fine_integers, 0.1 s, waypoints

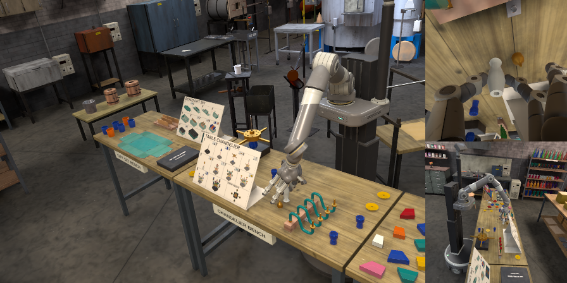R 604 143 933, 2 -26 -96, 100 -8 4, 27, tips 0 -26 175, 30 100 174, 0 24 177, -30 108 170. Base. Camera 1508 1206 1958, -40 -79 -46, -85 51 -14
60380,14326,93278,21550,19778,-2471,2746,0,-2644,17518,3034,10048,17404,0,2432,17747,-3034,10772,17046,0,0,0

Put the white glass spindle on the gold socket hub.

60345,14200,97599,21545,19780,-2470,1269,0,-355,16614,3034,9538,17558,0,-1090,16062,-3034,10845,17007,0,0,-7
